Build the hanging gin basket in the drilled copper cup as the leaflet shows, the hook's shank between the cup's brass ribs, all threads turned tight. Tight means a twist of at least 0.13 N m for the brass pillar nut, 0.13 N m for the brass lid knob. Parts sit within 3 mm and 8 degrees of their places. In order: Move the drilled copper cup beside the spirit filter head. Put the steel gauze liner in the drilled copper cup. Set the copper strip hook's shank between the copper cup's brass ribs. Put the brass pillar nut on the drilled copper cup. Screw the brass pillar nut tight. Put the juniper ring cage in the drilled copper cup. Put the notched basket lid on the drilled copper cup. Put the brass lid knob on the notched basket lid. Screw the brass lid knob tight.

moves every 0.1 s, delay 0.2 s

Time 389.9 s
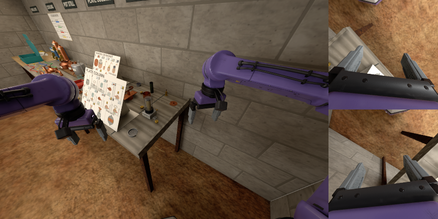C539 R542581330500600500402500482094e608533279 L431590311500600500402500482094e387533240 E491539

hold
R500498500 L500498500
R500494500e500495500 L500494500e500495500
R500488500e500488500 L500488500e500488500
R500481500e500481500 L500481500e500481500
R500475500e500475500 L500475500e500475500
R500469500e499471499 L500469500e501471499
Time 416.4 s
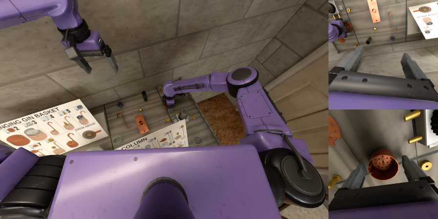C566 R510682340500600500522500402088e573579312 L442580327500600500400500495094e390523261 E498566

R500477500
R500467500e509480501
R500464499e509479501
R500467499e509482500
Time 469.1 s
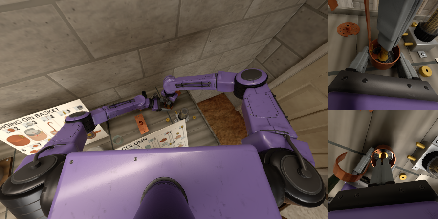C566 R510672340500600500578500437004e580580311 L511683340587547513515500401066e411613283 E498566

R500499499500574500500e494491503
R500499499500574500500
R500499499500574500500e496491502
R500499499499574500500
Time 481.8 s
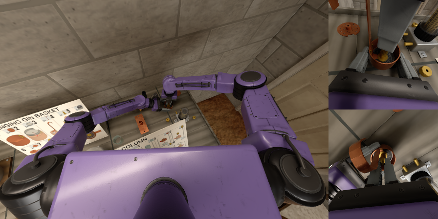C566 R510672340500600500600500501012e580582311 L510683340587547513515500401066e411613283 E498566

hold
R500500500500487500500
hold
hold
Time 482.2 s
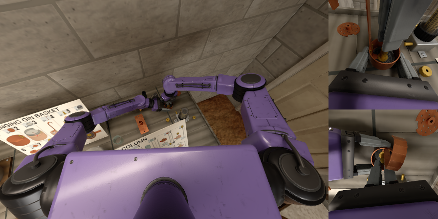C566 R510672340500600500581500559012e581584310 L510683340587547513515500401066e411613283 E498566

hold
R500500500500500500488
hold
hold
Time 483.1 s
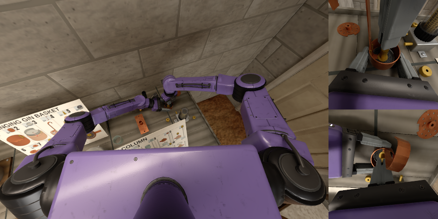C566 R510672340500600500580500561003e581584310 L510683340587547513515500401066e411613283 E498566

R500500500500574500500e498494502
R500499500500577500500
R500499500500579500500e498493502
R500499500500579500500
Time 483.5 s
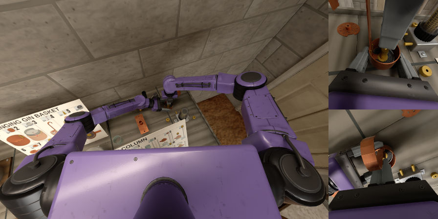C566 R510672340500600500600500502004e581582311 L510683340587547513515500401066e411613283 E498566

R500499500500579500500e497493502
R500499499500579500500
R500499499500579500500e497491502
R500499499499579500500
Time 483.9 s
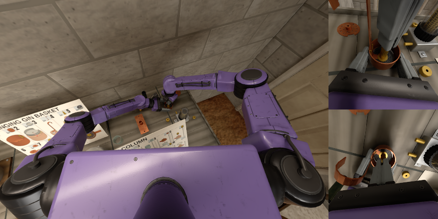C566 R510672340500600500569500428004e580580311 L511683340587547513515500401066e411613283 E498566

R500499500499579500500e496491502
R500499500499579500500
R500499500500579500500e495490502
R500499499500579500500
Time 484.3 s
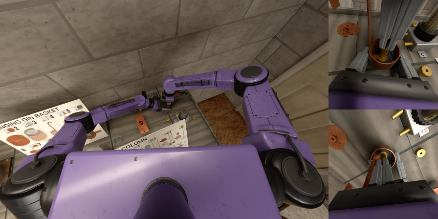C566 R510672340500600500494500400004e578577312 L511683340587547513515500401066e411613283 E498566

R500499499500579500500e492489503
R500499499500578500500
R500499499499579500500e493489502
R500499499499579500500
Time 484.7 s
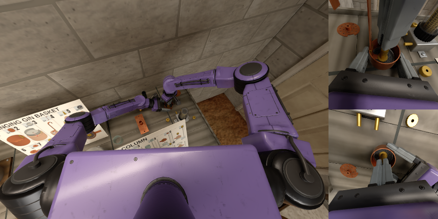C566 R510672340500600500422500437004e576573313 L510683340587547513515500401066e411613283 E498566

R500499500499579500500e491489502
R500499499500579500500
R500499499500579500500e491485501
R500499499500579500500
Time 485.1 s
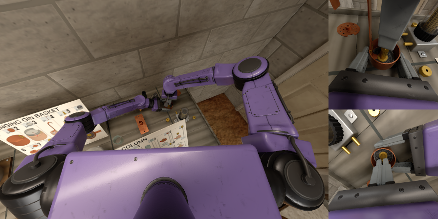C566 R510672340500600500401500515004e574569313 L510683340587547513515500401066e411613283 E498566

R500499499500575500500e489487501
R500499500500556500500
hold
hold
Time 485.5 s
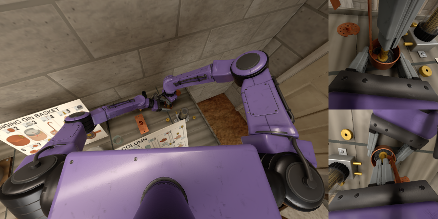C566 R510672340500600500443500582004e570565314 L510683340587547513515500401066e411613283 E498566

hold
hold
hold
R500499499500500500510
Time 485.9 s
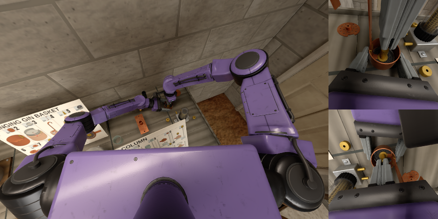C566 R510672340500600500460500592004e569564314 L510683340587547513515500401066e411613283 E498566

R500499499500500500509
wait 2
R500500500500497500500
R500500500500478500500
R500500500500455500500e507510500
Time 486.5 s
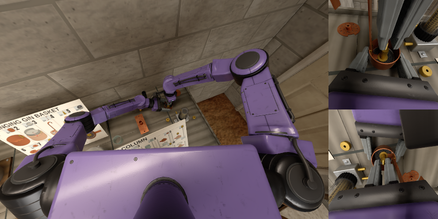C566 R510672340500600500460500592013e569563314 L510683340587547513515500401066e411613283 E498566

R500500500500436500500
R500500500500427500500e511517499
R500500500500423500500
R501500500500422500500e512515498
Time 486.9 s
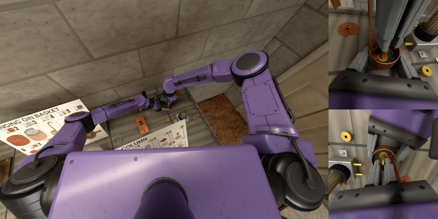C566 R510672340500600500432500573013e571565314 L511683340587547513515500401066e411613283 E498566

R501500500500422500500e511516498
R500500500500422500500
R500500500500422500500e508515498
R500500500500422500500
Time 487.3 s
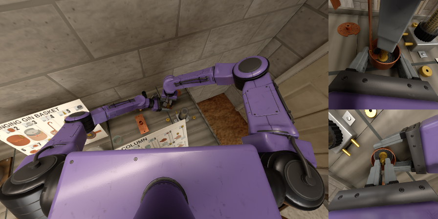C566 R510672340500600500400500501013e574570313 L510683340587547513515500401066e411613283 E498566

R500500500500422500500e506513498
R500500500500422500500
R500500499500422500500e507513497
R500500500500422500500
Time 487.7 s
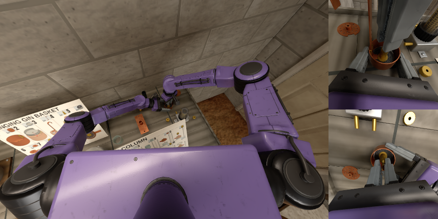C566 R510672340500600500431500428013e577573313 L511683340587547513515500401066e411613283 E498566

R500500499500422500500e506513497
R501500500500422500500
R500500500500422500500e505511497
R500500500500422501500
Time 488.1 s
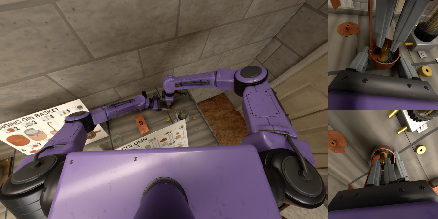C566 R510672340500600500506500400013e578577312 L510683340587547513515500401066e411613283 E498566

R500500500500422501500e505510497
R500500500500422500500
R500500500500422500500e504510497
R500500500500422500500
